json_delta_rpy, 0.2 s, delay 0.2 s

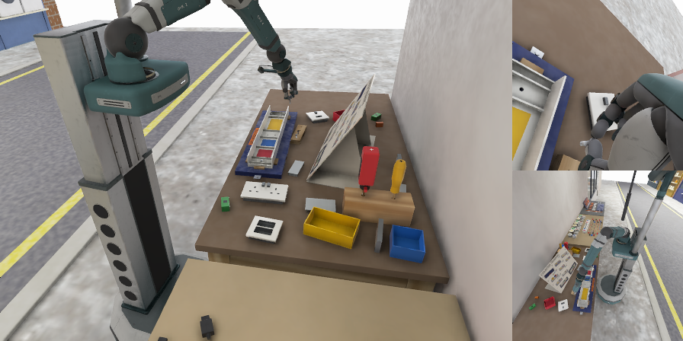R 399 561 132, 14 -17 -98, 27 95 -13, 0, tips 18 35 106, 19 54 108, 6 44 66. Base. Camera 728 -828 688, -28 79 -54, 95 32 -3

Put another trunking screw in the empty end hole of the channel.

{"arm": {"position": {"x": -26.9, "y": 24.0, "z": -16.3}, "rotation": {"roll": -1.2, "pitch": -0.9, "yaw": 5.2}, "grip": 0.01}}
